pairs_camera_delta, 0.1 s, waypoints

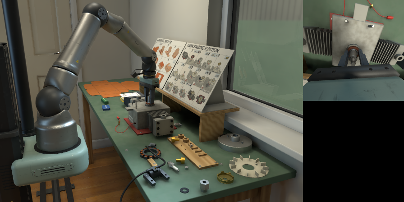R -10 -4 1424, 1 96 29, -59 -23 77, 31. Base. Camera 539, 0 -96 -29

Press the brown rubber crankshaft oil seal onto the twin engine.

position x=+2 y=+1 z=+2 rotation rx=+0.0 ry=-0.1 rz=+0.0 | base forward=+0 left=+0 turn_left=+0.0
